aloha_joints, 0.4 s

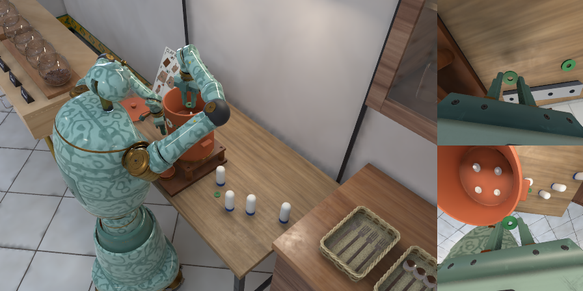R joints 134 24 -92 99 -96 126 12, 396 -79 466, -10 -5 -99, 37 -93 1, 31. L joints 97 51 -124 116 -132 63 -153, 424 237 65, 10 -6 -99, 50 87 0, 30. Torso joints 278. Base. Camera -256 -1067 1429, 44 54 -72, 77 -64 -1
[1.690, 0.888, -2.156, 2.019, -2.308, 1.104, -2.672, 0.28, 2.341, 0.411, -1.597, 1.726, -1.678, 2.197, 0.209, 0.28, 0.278, 0.000, 0.000, 0.000]

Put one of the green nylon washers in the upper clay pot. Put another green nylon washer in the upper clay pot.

[1.690, 0.890, -2.156, 2.021, -2.309, 1.104, -2.671, 0.22, 2.237, 0.253, -1.621, 1.647, -1.713, 2.090, 0.142, 0.21, 0.278, 0.000, 0.000, 0.000]
